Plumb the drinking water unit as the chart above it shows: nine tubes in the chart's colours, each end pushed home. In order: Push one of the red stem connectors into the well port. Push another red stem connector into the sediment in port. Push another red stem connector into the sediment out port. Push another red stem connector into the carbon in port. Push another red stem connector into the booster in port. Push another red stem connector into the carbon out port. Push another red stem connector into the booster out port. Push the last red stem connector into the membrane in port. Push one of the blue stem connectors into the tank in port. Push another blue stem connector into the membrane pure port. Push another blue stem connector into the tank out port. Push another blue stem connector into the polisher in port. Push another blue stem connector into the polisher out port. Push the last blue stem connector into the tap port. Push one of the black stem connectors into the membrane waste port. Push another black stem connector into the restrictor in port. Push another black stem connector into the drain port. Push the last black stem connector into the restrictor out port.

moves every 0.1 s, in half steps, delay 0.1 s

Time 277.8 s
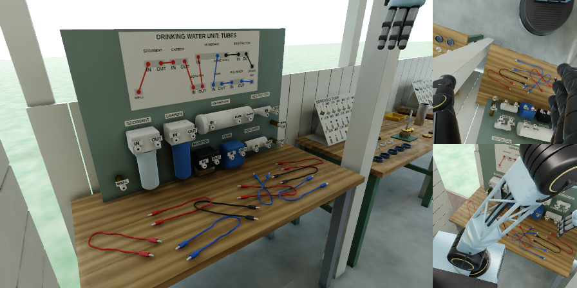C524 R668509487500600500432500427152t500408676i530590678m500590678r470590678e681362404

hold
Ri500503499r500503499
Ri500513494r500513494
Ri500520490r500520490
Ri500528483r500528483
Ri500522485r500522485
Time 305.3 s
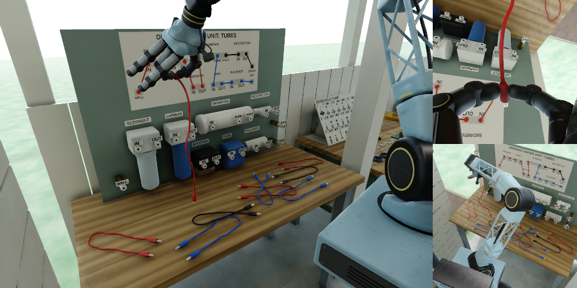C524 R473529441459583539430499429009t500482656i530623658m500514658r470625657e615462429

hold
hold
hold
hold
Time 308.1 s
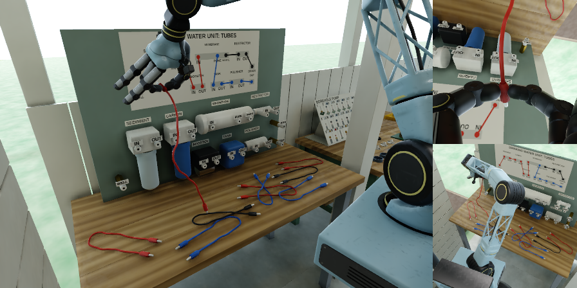C524 R462538441468585541422501437009t500482656i530623658m500514658r470625657e600461425

R442518500493518496500
R439518496493518496500
R432520496494518494500
R428522496494520494500e399548512
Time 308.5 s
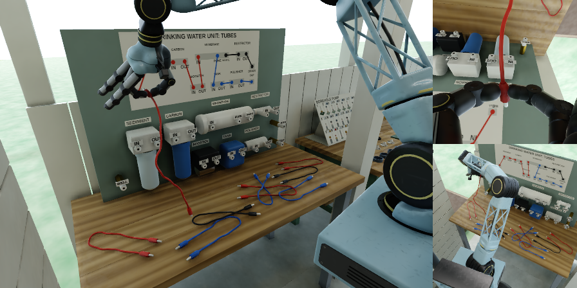C524 R450542440476588540415501447009t500482656i530623658m500514658r470625657e583466427

R425524497491522495500e396554510
R422536497490524494500e390562504
R417548494490526494500e383572497
R420566489490526494500e385578493
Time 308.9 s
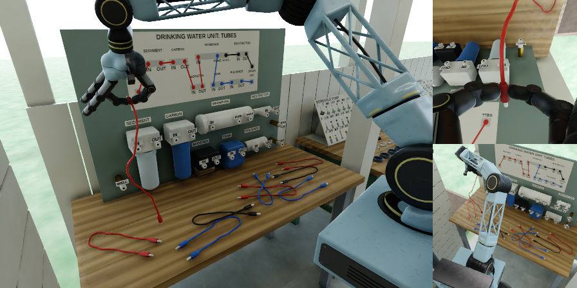C524 R435548440487592537408502462008t500482656i530623658m500514658r470625656e562477429

R430580488488524493500e396580493
R447592487490520494500e416574496
R463602487490514494500e436566501
R481608486491510495500e457556509
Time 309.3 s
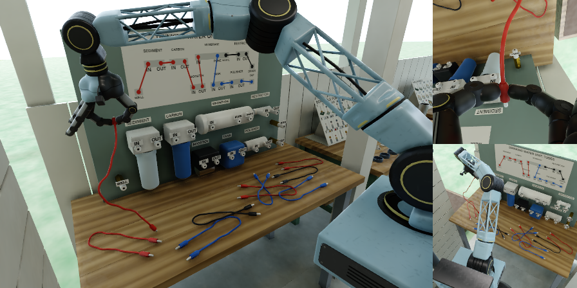C524 R422565437498595531403505477008t500482656i530623658m500514658r470625656e540493427

R493608484491506495500e472550516
R502610485493502496500e482544522
R506610487493500496500e487544522
R506612490492498498500e490544524
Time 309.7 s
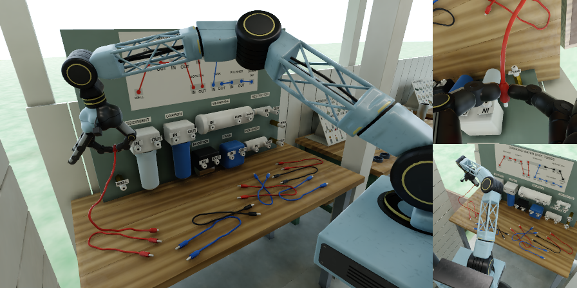C524 R421588434503597525402508481009t500482656i530623658m500514658r470625656e533504430

R508610495492496498500e492546528
R507612500491492499500e495548532
R506610506490486501500e499552537
R506610513489480503500e506554541
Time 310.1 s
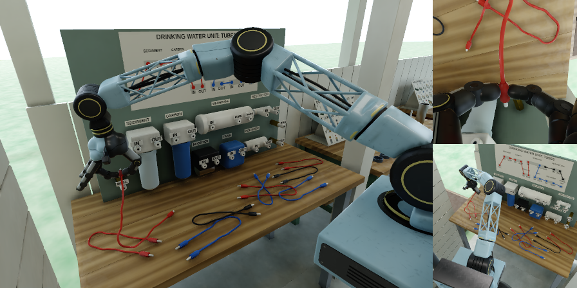C524 R422611433504598520403509476009t500482656i530623658m500514658r470625656e530514435

R504606521490474505500e511556547
R500600531490472505500e513560548
R494590536490472505500e514560543
R487566541492480505500e507552530
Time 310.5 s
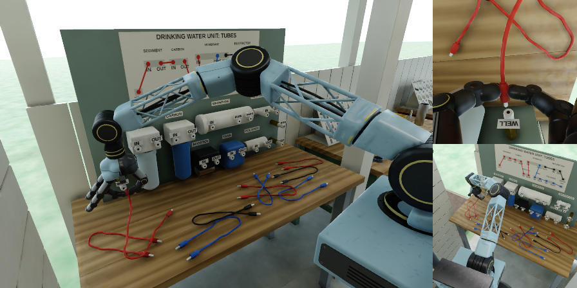C524 R422634438498599512410504457008t500482656i530623658m500514658r470625656e532529445

R480536544495488504500e500540516
R482512534e496526507
R494504517
R500500504
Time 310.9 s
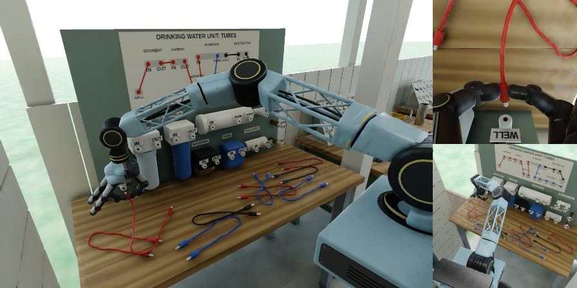C524 R419639445496599510412501452008t500482656i530623658m500514658r470625656e531535447

R502496501502500501500
hold
R499498502
R494494510
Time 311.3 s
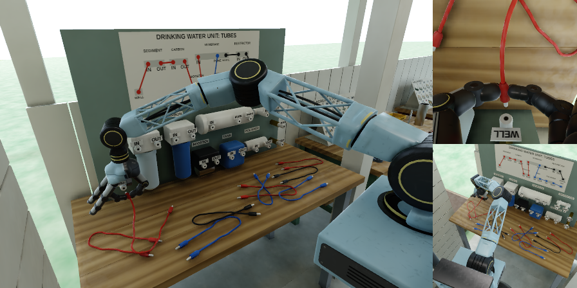C524 R419639445496599510412501452008t500482656i530623658m500514658r470625656e531535447

R488490516
R486488519497500501500
R486492519
R491498515
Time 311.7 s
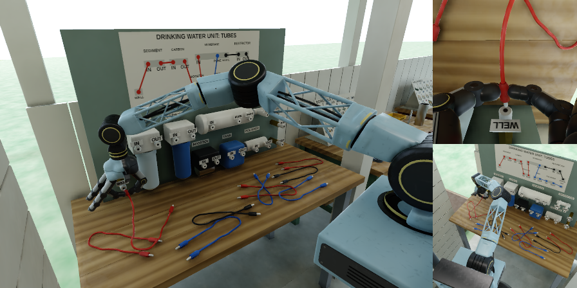C524 R416637449495599509412500452008t500482656i530623658m500514658r470625656e530536447

R494504510
R496504507
R497504510
R497504510
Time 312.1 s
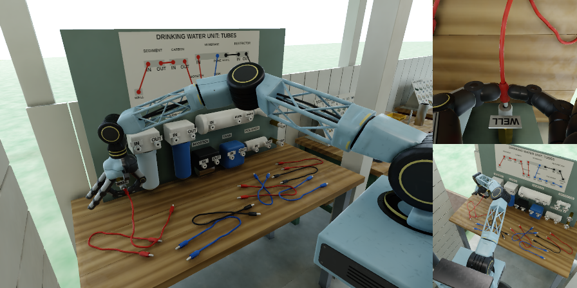C524 R415638451495599509412500452008t500482656i530623658m500514658r470625656e529538446

R496504507
R497502505
hold
hold
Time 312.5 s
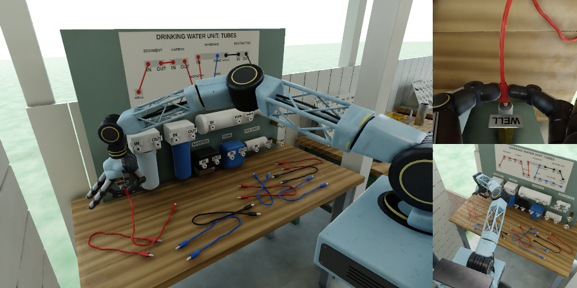C524 R414638451495599509412500452008t500482656i530623658m500514658r470625656e529538446

hold
R496500502500496500500
R491502506501494498500
R489502510501494498500
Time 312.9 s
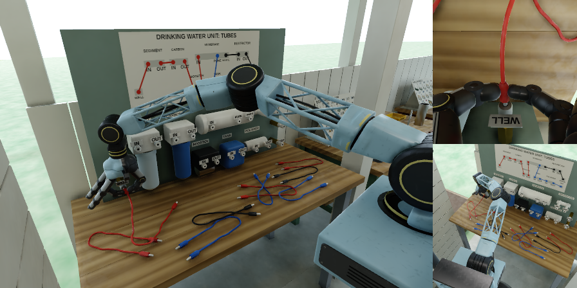C524 R414638451495599510413500451008t500482656i530623658m500513658r470625656e529538446

R487502513
R489502514
R488502516
R488504521
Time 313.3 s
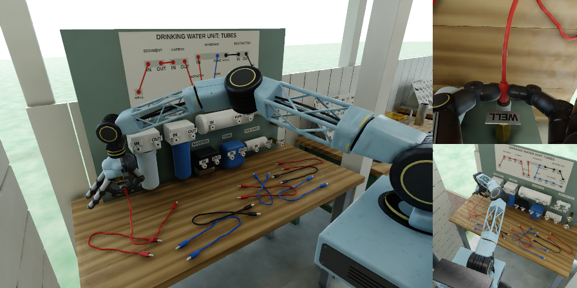C524 R413638453496599510414501449008t500482656i530623658m500513658r470625656e527540445

R488504523
hold
hold
hold
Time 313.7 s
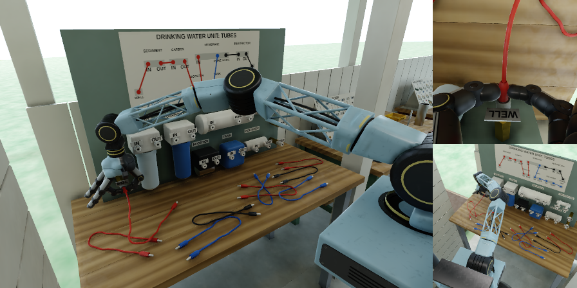C524 R412638454495599510414501449008t500482655i530623658m500513658r470625656e527541444

R499504506
R503504499e505506508
R504504498e505508508
Re502506504
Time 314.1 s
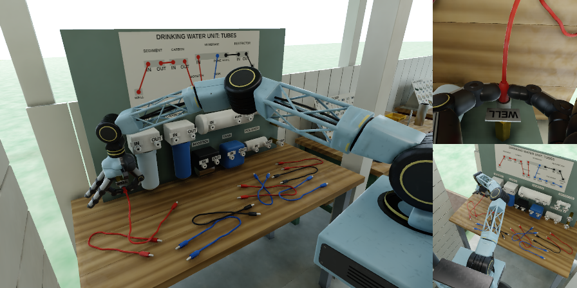C524 R412638454495599510414501449008t500482656i530623658m500513658r470625656e528541446

R501504498
hold
R501504498
hold
hold
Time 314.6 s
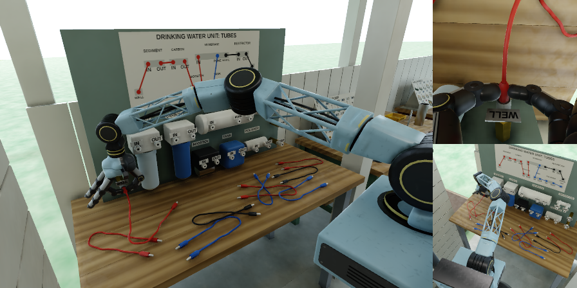C524 R412638454495599510414501449008t500482656i530623658m500513658r470625656e527541445

Rt500507497i500501499m500488494r500501499
Rt500499500i500501500m500499500r500501500
Rm500499500
Rt500499500m500500499
hold
